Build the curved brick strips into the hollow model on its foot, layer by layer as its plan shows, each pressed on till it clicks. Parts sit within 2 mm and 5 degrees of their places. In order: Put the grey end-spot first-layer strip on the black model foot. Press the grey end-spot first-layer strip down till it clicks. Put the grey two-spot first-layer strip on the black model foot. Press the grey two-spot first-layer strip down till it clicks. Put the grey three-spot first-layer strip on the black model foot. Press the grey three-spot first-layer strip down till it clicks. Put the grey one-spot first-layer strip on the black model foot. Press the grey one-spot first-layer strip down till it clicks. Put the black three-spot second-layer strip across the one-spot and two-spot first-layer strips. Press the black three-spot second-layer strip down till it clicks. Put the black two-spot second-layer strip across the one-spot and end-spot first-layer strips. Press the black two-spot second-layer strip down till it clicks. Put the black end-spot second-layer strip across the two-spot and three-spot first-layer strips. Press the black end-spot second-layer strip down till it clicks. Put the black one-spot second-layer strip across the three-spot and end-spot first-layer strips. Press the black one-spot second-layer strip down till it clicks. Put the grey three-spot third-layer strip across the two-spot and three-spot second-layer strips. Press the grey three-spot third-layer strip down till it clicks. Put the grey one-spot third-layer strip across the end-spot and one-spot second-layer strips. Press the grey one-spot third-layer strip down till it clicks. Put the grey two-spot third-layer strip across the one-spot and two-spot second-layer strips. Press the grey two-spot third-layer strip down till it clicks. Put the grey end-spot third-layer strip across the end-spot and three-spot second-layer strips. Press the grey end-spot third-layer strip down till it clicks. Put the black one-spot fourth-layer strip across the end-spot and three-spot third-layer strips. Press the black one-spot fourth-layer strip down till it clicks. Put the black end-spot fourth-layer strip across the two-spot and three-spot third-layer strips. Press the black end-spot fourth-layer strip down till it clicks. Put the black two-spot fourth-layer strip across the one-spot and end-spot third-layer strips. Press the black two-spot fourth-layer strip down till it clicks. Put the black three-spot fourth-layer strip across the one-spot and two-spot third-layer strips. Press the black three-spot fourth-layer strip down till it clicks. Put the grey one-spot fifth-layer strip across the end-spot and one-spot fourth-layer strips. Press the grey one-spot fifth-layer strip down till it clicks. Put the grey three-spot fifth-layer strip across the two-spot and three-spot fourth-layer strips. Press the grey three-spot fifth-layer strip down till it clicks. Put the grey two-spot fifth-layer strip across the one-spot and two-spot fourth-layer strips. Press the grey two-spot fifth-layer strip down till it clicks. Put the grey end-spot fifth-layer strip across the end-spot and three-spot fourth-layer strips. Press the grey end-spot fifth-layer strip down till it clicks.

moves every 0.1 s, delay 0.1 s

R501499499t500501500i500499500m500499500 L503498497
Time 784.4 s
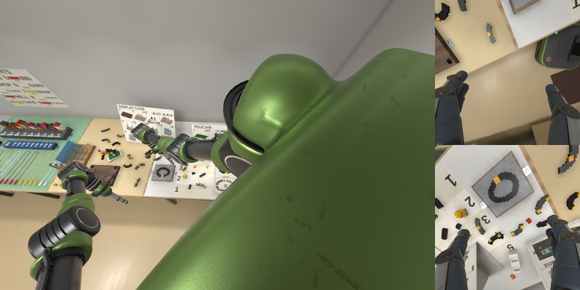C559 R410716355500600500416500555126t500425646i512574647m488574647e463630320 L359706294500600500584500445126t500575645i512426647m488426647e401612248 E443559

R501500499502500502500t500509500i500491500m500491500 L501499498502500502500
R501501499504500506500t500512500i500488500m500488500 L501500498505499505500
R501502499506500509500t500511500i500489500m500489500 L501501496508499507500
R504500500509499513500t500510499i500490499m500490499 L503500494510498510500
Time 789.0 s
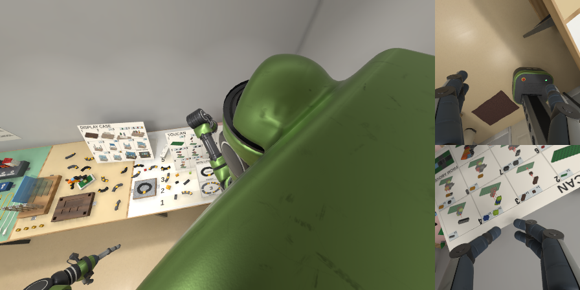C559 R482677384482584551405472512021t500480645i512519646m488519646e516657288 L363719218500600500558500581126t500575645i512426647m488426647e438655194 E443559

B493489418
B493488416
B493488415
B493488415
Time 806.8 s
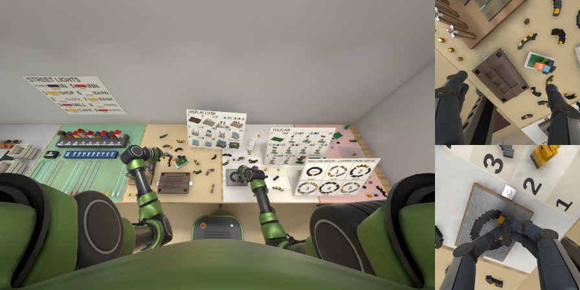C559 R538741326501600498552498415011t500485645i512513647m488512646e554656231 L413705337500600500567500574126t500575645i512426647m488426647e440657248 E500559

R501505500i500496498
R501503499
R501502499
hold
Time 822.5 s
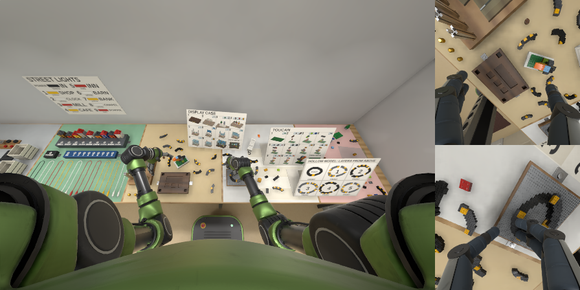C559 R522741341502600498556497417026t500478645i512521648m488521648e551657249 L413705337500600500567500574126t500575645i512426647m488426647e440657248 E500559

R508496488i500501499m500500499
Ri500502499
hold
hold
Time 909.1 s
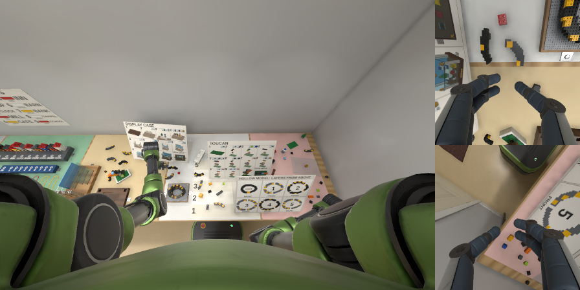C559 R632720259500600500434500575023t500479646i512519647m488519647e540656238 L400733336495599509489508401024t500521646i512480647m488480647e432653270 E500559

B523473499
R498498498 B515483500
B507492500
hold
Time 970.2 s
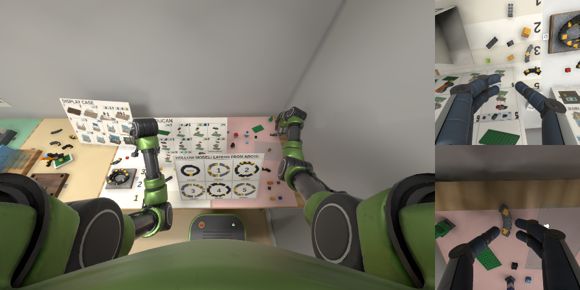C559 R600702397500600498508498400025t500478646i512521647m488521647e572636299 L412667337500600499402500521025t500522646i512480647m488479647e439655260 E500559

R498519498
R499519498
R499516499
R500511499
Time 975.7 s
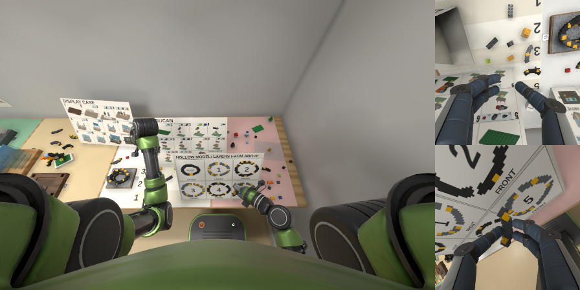C559 R523677290473587541572547448012t500485646i512516647m488514647e562626175 L412667338500600500402500521025t500522646i512480647m488479647e440656262 E500559

hold
hold
hold
hold
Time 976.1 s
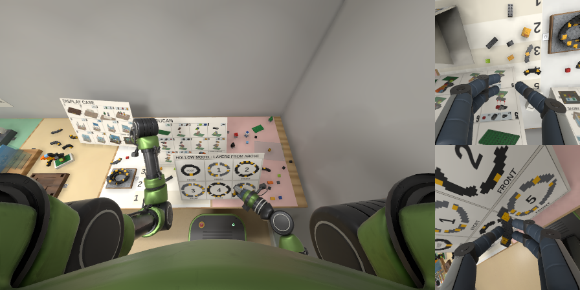C559 R522676290470584546569552450012t500485646i512516647m488514647e561622171 L412667338500600500402500521025t500522646i512480647m488479647e440655262 E500559

hold
hold
R500500500
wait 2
B500501500
B500505500
B499512500
B498520500
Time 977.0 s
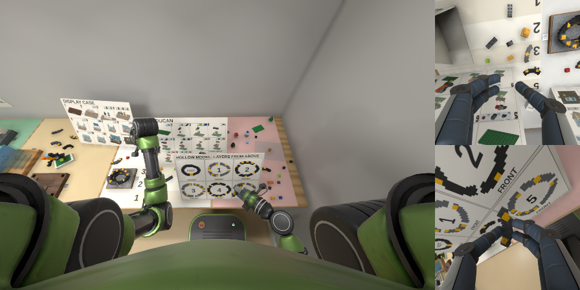C559 R522676290470584546569552450012t500485646i512516647m488514647e560622171 L412666338500600500402500521025t500522646i512480647m488479647e439655262 E500559

R497500499 B498527500
B497533500
B497539500
B496545500
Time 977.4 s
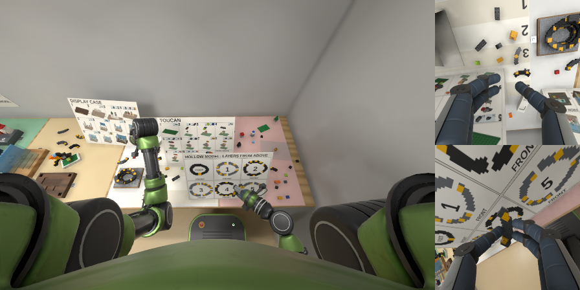C559 R522677290470584546569552450012t500485646i512516647m488514647e563622172 L412667338500600499402500521025t500522646i512480647m488479647e441655262 E500559

B496551500
B496556500
Rt500504499i500494498m500496499 B496561500
B495564501
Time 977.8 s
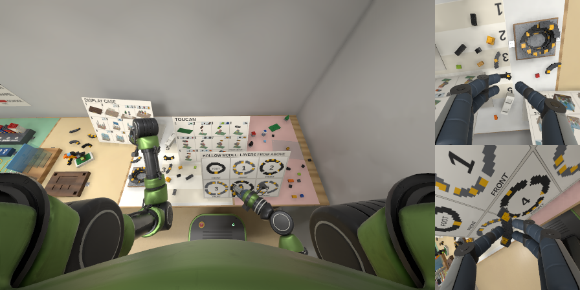C559 R522677290470584546569552450012t500485646i512516647m488514647e563622172 L412666338500600500402500521025t500522646i512480647m488479647e442655262 E500559

B494568501
B494570500
B494573500
B494574500
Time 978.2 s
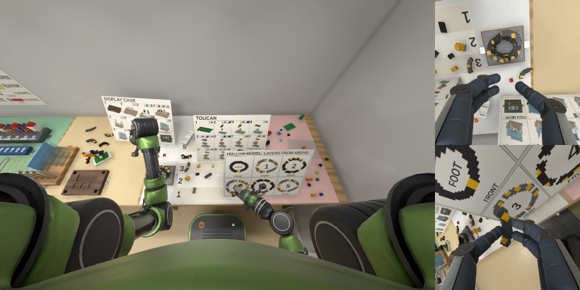C559 R522677290470584546569552450013t500485646i512516647m488514647e564622172 L412667338500600500402500521025t500522646i512480647m488479647e443655262 E500559

B494575500
B494574500
B494574500
B495573500
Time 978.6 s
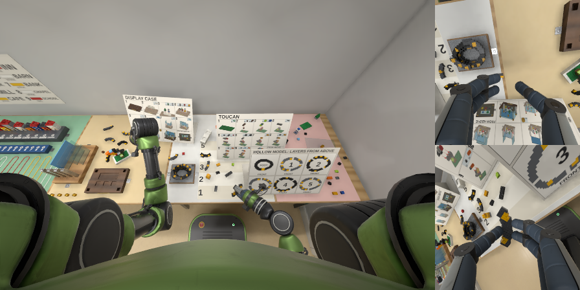C559 R523677290471584546569552450013t500485646i512516647m488514647e565622172 L412667338500600499402501521025t500522646i512480647m488479647e444655262 E500559

B495571500
B495568501
B494565501
B495561500
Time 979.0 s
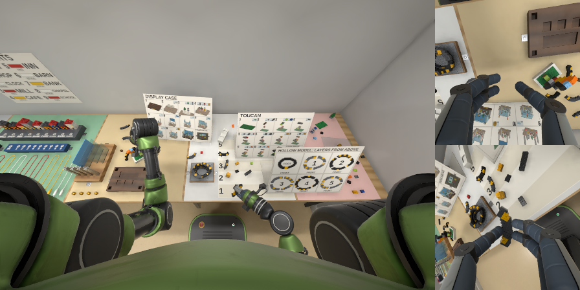C559 R523677290471584546569552450013t500485646i512516647m488514647e565622171 L412667338501600499402501521025t500522646i512480647m488479647e444655262 E500559

B495556500
B496551500
B496546500
R502500500 B497540500
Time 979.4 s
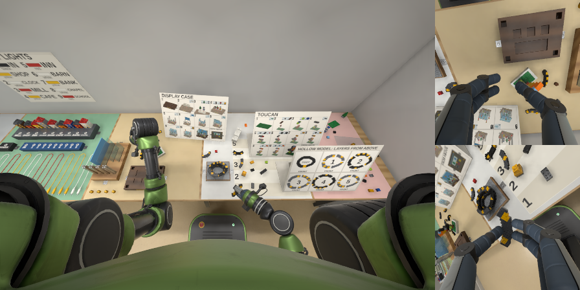C559 R523677290471584546569552450013t500485646i512516647m488514647e564622172 L412667338501600500402501521025t500522646i512480647m488479647e443656262 E500559

B498534500
B498527500
B498520500
B499513500
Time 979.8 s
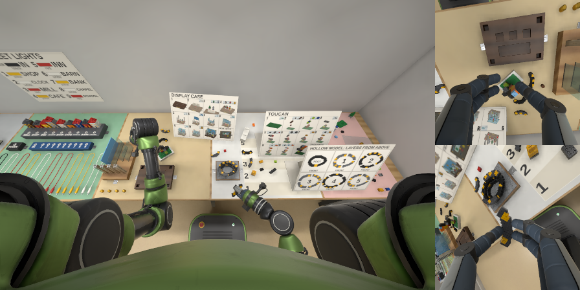C559 R523677290471584546569552450013t500485646i512516647m488514647e563622171 L413667338501600499402501521025t500522646i512480647m488479647e442655262 E500559

B500507500
hold
hold
hold
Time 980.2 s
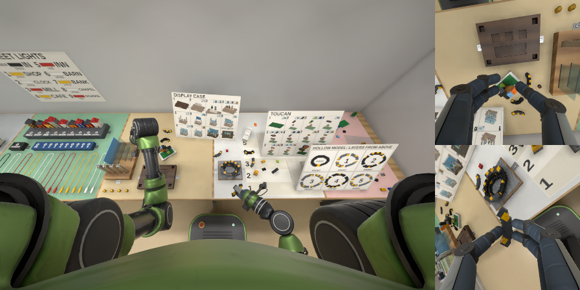C559 R523677290471584546569552450013t500485646i512516647m488514647e561622171 L412667338500600500402501521025t500522646i512480647m488479647e440655262 E500559

hold
hold
R499505508496501498500
R500511519491503496500
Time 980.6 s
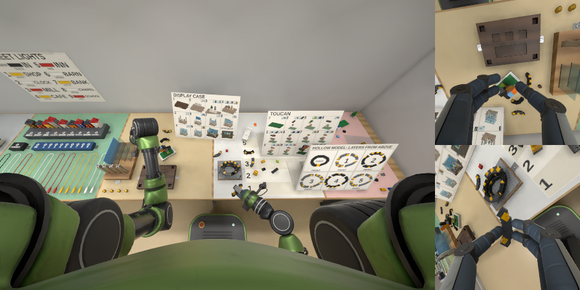C559 R523677290471584546569552450013t500485646i512516647m488514647e561622171 L412667338500600500402500521025t500522646i512480647m488479647e440655262 E500559

R501518535484505494500
R502524547479508491500
R503529557475511488500
R502531561473512486500
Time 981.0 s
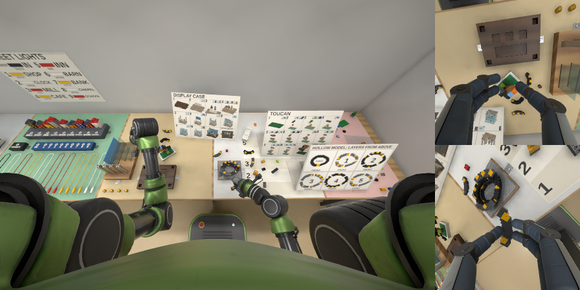C559 R523683301479593531570537439013t500485646i512515647m488514647e564635184 L412666338500600500402500521025t500522646i512480647m488479647e439655262 E500559

R502529557475512486500
R502525549479511487500
R502520536484509490500
R501516524489506492500
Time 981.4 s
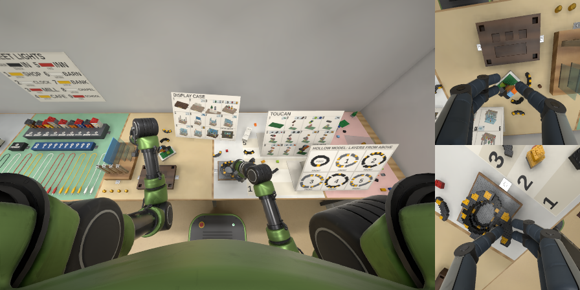C559 R524693318496600506564507424013t500485646i512515647m488514647e560652215 L412667338500600499402500521025t500522646i512480647m488479647e440655261 E500559

R501510512
R500505505497502497500
R500501501499501499500
hold
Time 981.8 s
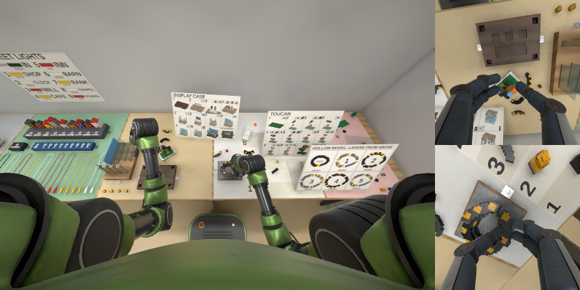C559 R524697323502600498561498421013t500485646i512515647m488514647e557655227 L412667338500600500402500521025t500522646i512480647m488479647e440655261 E500559

hold
R501501499
R501503499
R501505499500499500500
R500506499
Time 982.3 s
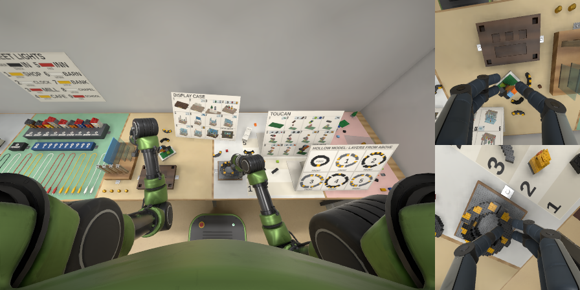C559 R524697323501600498561498421013t500485646i512515647m488514647e557656228 L412667338500600499402500521025t500522646i512480647m488479647e440655261 E500559

R500505500
R499504501
R499503501
hold
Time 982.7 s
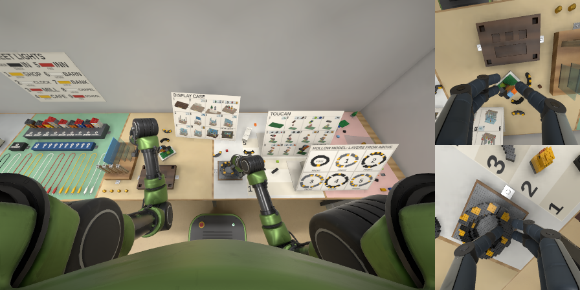C559 R524699323502600498561497421013t500485646i512515647m488514647e557656228 L412667338500600499402500521025t500522646i512480647m488479647e440655261 E500559

R500502500
hold
hold
hold
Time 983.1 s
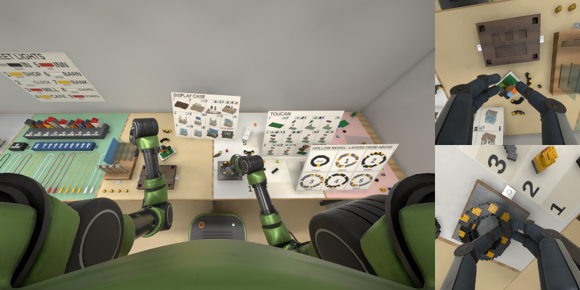C559 R524700323501600498561498421012t500485646i512515647m488514647e557656228 L412667338500600499402500521025t500522646i512480647m488479647e440655261 E500559

Rt500503499i500498499m500498499
Rt500501500i500499500m500499500
Rt500498500i500502500m500502500
Rt500497500i500503500m500503500
Rt500496500i500504500m500504500
hold
R500500499i500501500
Ri500499500
R500499499t500500499
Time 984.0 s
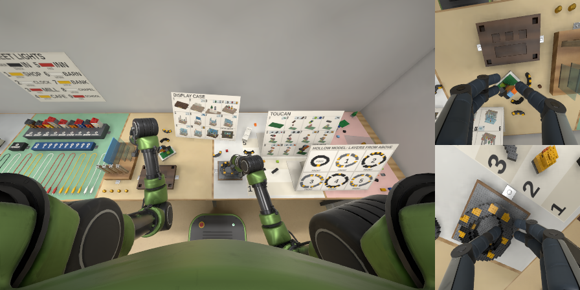C559 R524700323502600498561498421021t500480646i512519647m488518647e557656228 L412667338500600499402500521025t500522646i512480647m488479647e440655261 E500559

R500497499
R500494499
R500491499
R500490500
R499492502
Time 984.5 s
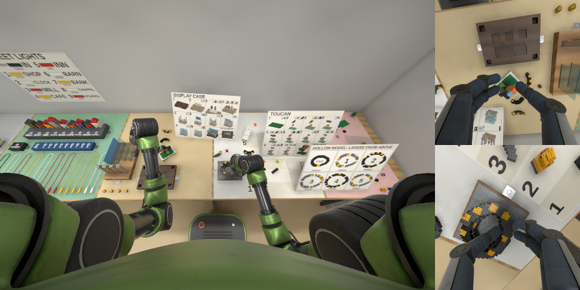C559 R524698323501600498561498421021t500480645i512519647m488518647e557656228 L412667338500600499402500521025t500522646i512480647m488479647e440655261 E500559

R498495503
R498498502
hold
hold
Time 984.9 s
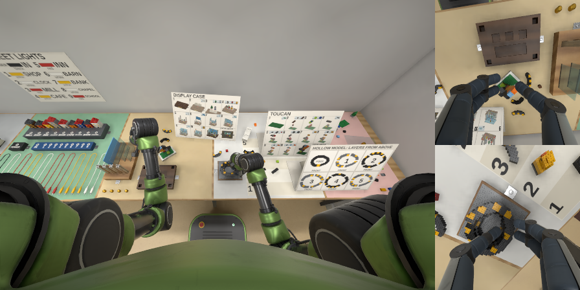C559 R523697324502600498561498421021t500480645i512519647m488518647e557656229 L412667338500600499402500521025t500522646i512480647m488479647e440655261 E500559

hold
R497499504
R495499508
R494500510
R495502508
R497504505
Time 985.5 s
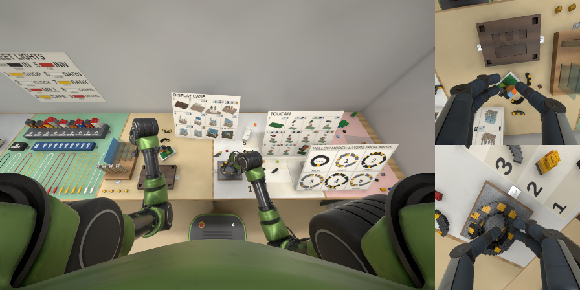C559 R522697326502600498561498421021t500480645i512519647m488518647e556656232 L412667338500600499402500521025t500522646i512480647m488479647e440655261 E500559

R499507502
R500509500
R500512499
R500515499i500499500
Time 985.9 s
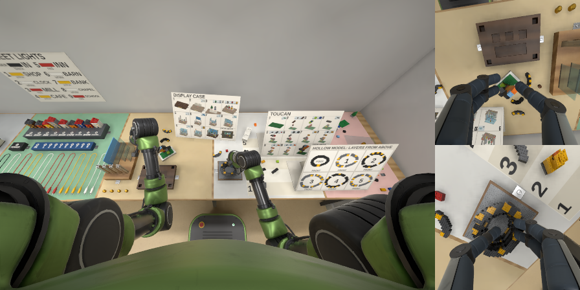C559 R521698328502600498561498421021t500480645i512519647m488518647e556656234 L412667338500600500402500521025t500522646i512480647m488479647e440656261 E500559

R500517499
hold
R500514499
R500509500i500499502
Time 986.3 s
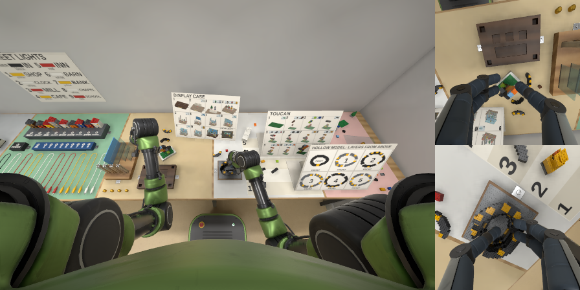C559 R521699329502600498561497421021t500480645i512519645m488518645e555657235 L412667338500600500402500521025t500522646i512480647m488479647e440656262 E500559

R500503500m500501503
R500498499i500499503
R501495497
R505495492
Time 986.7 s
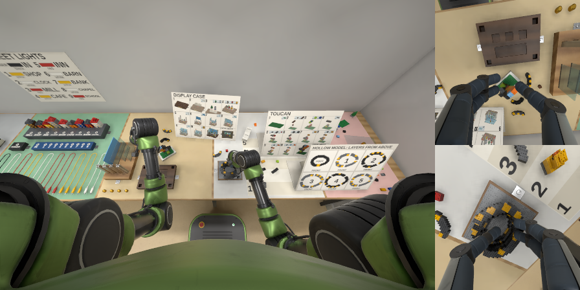C559 R521698328502600497561497421021t500480645i512519647m488518647e556656234 L412667338500600499402500521025t500522646i512480647m488479647e440655261 E500559

R508495487
R507496487i500500499m500499499
hold
hold
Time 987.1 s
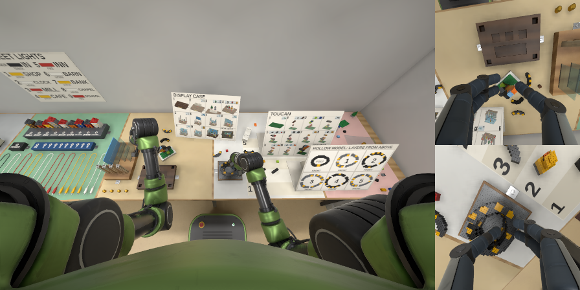C559 R523697325502600498561498421020t500480645i512517647m488518647e556656230 L412666338500600500402500521025t500522646i512480647m488479647e440655261 E500559

R501500499
hold
hold
R497499503
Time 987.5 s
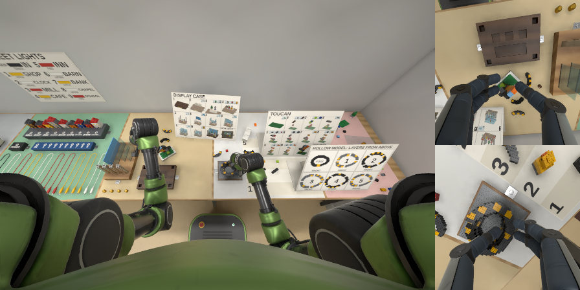C559 R523697324502600498561498421020t500480645i512518647m488518647e557656229 L412667338500600499402500521025t500522646i512480647m488479647e440655261 E500559

R494499508
R493500510
R495502509
R497504505
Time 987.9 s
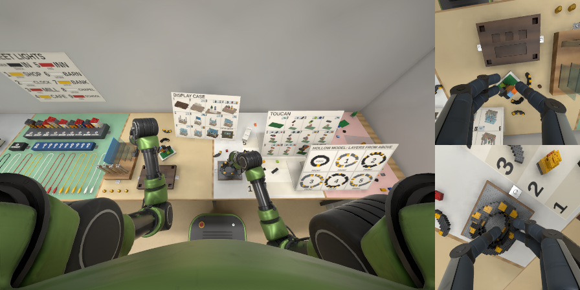C559 R522697327502600498561498421020t500480645i512518647m488518647e556656232 L412667338500600499402500521025t500522646i512480647m488479647e440655261 E500559

R499507502
R500510499
R500513499
R501516498
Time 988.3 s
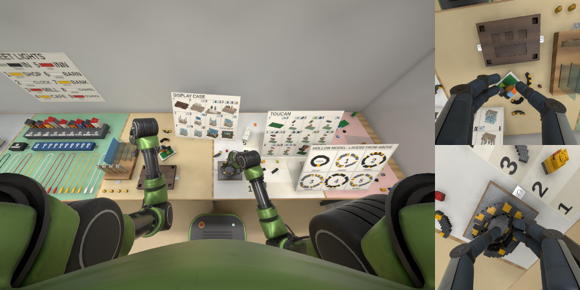C559 R521698328502600498561498421020t500480645i512518646m488518646e556656234 L412667338500600500402500521025t500522646i512480647m488479647e440656261 E500559

R500518499m500501501
R500518499
R500517500
R500510500i500502503m500502503
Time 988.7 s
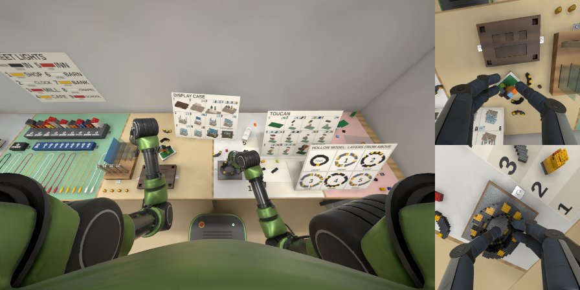C559 R521699329502600498561497421019t500480645i512517644m488517644e555657235 L412667338500600500402500521025t500522646i512480647m488479647e440656263 E500559

R500503500
R500498499i500502504m500503504
R501495497m500503504
R505495491
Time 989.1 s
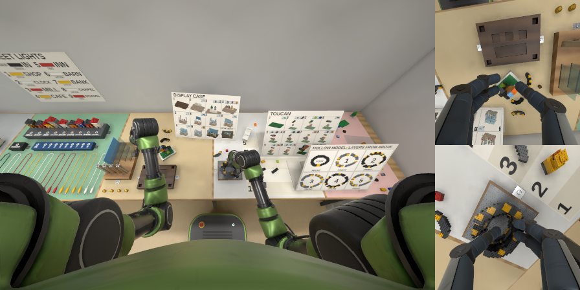C559 R521698328502600497561497421020t500480645i512518647m488518647e556656234 L412667338500600499402500521025t500522646i512480647m488479647e440655261 E500559

R508495486
R508496487i500500499m500501500
R505498491m500501499
Rm500499498
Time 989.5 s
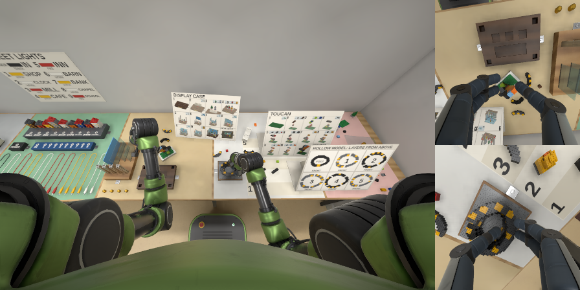C559 R523697325502600498561498421022t500480645i512519648m488520649e556656230 L412666338500600500402500521025t500522646i512480647m488479647e440656261 E500559

R500500499i500500499
hold
hold
R506492501501502500500 L499500502504494501500t500502500i500498500m500498500
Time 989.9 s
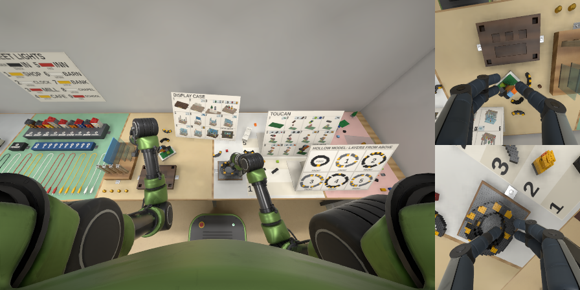C559 R523697324502600498561498421021t500480645i512518647m488518647e557656229 L412667338500600499402500521025t500522646i512480647m488479647e440655261 E500559

R515485503501504500500 L497501505508487502500
R529480507501509500500 L494502510514477503500i500498500
R542480511501513500500 L492503514519469503500
R554481514501517500500 L490504517524463501500
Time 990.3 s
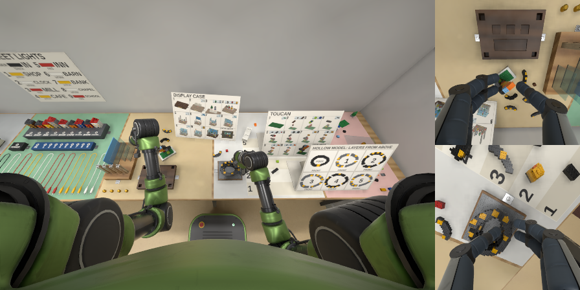C559 R529692326501600499557498418021t500480645i512519646m488518647e556656230 L411667340498600509400497505029t500523646i512478647m488478647e440656261 E500559

R561482516501518500500 L490504519527460500500
R565482517501519500500 L489505520529459497500
R566482517501520500500 L489505521530459494500
R560484516501518500500 L488505521531459490500
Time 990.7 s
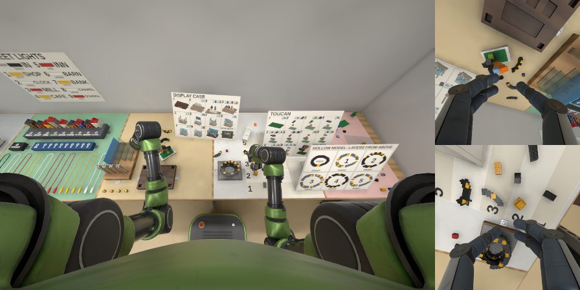C559 R548687331500600500539500408021t500480645i512519646m488518647e552656232 L407669347489593535408504461029t500524646i512478647m488477647e440656259 E500559

R551486514500516500500 L487504522531460487500
R539489510500512499500 L487505522530461484500
R529492507500509499500 L487505523529462481500
R517495503 L486505524527462477500
